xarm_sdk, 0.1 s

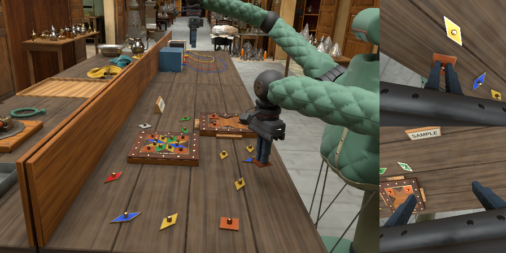R 687 -469 1131, 0 0 -100, 0 -100 0, 110. L 535 287 904, 0 1 -100, 33 -95 -1, 11. Base. Camera 812 1147 1318, -7 -93 -35, -100 7 3
right.set_servo_cartesian([686.5, -469.0, 1131.2, -180.0, 0.2, 0.0])
right.set_gripper_position(850)
left.set_servo_cartesian([534.8, 287.2, 903.9, -179.5, -0.2, 19.0])
left.set_gripper_position(87)
base.move(0.0, 0.0, 0.0)

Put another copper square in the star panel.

right.set_servo_cartesian([686.5, -469.1, 1131.0, -179.9, 0.1, 0.0])
left.set_servo_cartesian([531.1, 231.4, 903.6, -180.0, 0.1, 15.5])
left.set_gripper_position(2)
base.move(0.0, -0.1, 0.0)
